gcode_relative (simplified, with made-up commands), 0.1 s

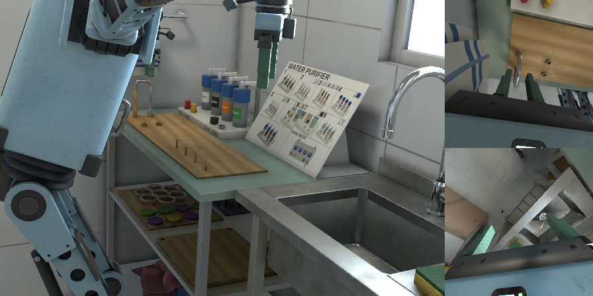R 334 -371 353, -1 0 -100, 42 91 0, 110. L 251 691 173, 1 0 -100, 15 -99 0, 30. Base. Camera -36 -1454 543, 25 93 -28, 97 -24 6

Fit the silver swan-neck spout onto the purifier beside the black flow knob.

T2 G91 G1 X-0.1 Y0.1 Z-13.6
